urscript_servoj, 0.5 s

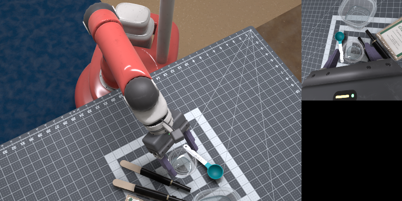R joints 12 17 52 64 4 70 152, 530 308 862, 29 55 -78, 89 -46 0, 77. Torso joints 120. Camera 884 277 1836, -45 -8 -89, -22 97 3
servoj([0.2058, 0.2933, 0.9065, 1.1179, 0.0703, 1.2254, 2.6495])
rq_move(75)
set_torso([0.120])

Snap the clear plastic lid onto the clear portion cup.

servoj([0.2263, 0.2823, 0.9100, 1.1597, 0.0950, 1.1957, 2.6356])
rq_move(89)
